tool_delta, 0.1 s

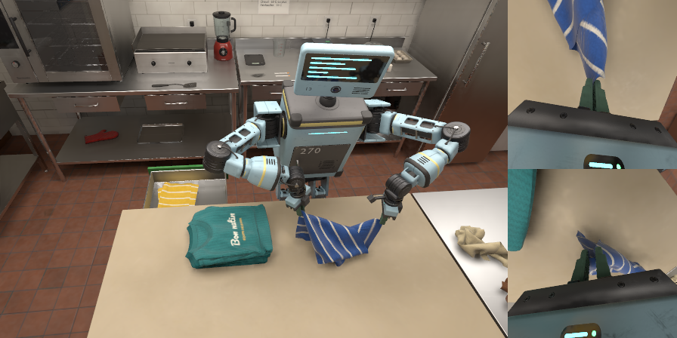R 230 1014 867, 23 97 2, 66 -17 73, 13. L 577 1026 835, 1 100 -1, 25 1 97, 2. Base. Camera 2004, 2 67 75, 100 -3 0

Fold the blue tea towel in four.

R500499472502502491493 L491510469499500510498 B500500500
